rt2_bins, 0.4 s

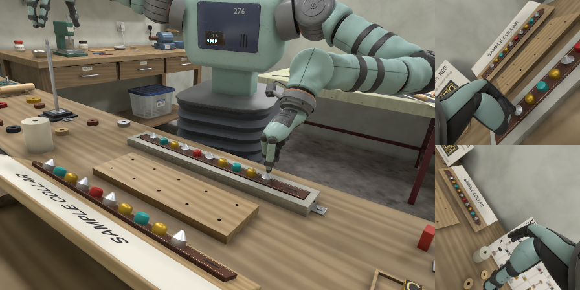R 440 -278 274, 0 0 -100, 100 0 0, 81, tips 13 -10 103, 18 89 104, 3 90 105. L 475 224 49, 2 -1 -100, -97 26 -2, 0, tips 18 -37 67, 15 -38 104, 5 -36 63. Camera 981 290 299, -87 -30 -39, -34 94 6

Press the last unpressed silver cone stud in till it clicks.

0 129 129 128 128 128 128 0 128 128 128 128 128 128 128 128 128 132 136 163 128 128 128 255 128 128 128 127 130 127 128 128 128
